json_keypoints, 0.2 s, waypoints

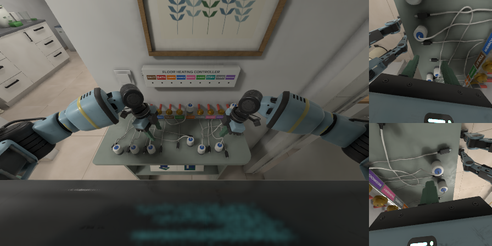R 444 -183 110, -1 26 -97, -100 -3 0, 0. L 438 135 129, -9 -24 -97, 95 -31 -1, 56. Base. Head 0 51. Camera 107 0 605, 63 0 -77, 0 -100 0
{"right": {"points": [445.4, -214.4, 226.3, 454.0, -182.7, 110.4, 434.0, -183.3, 110.5]}, "left": {"points": [448.1, 164.6, 245.3, 473.8, 123.4, 129.1, 401.3, 147.3, 129.7]}, "base": [0.0, 0.0, 0.000], "head": [0.000, 0.883]}

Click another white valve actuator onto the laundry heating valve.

{"right": {"points": [435.3, -212.4, 223.3, 456.8, -175.1, 107.3, 398.4, -188.7, 107.6]}, "left": {"points": [438.9, 177.4, 235.3, 457.9, 132.7, 119.1, 390.0, 167.6, 119.7]}, "base": [0.0, -0.2, -0.001], "head": [-0.001, 0.881]}
